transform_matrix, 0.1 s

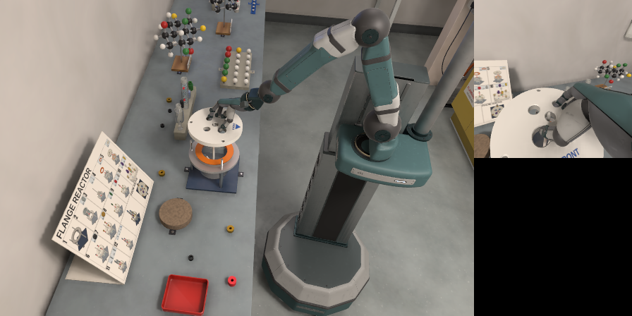R 85 -544 266, 43 -34 -83, -60 -80 1, 24, tips 16 25 123, 14 84 124, 7 45 62. Base. Camera 1023 -317 1173, -66 -10 -74, -21 98 5
matrix: 0.673 -0.599 0.434 0.085 -0.493 -0.801 -0.339 -0.544 0.551 0.014 -0.834 0.266; gripper: 0.024; thumb: 0.016 0.025 0.123; index: 0.014 0.084 0.124; middle: 0.007 0.045 0.062
base: 0.000 0.000 0.000

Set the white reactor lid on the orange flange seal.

matrix: 0.673 -0.600 0.433 0.085 -0.493 -0.800 -0.341 -0.543 0.551 0.016 -0.834 0.231; gripper: 0.009; thumb: 0.023 0.072 0.098; index: 0.023 0.023 0.097
base: 0.000 0.000 0.001
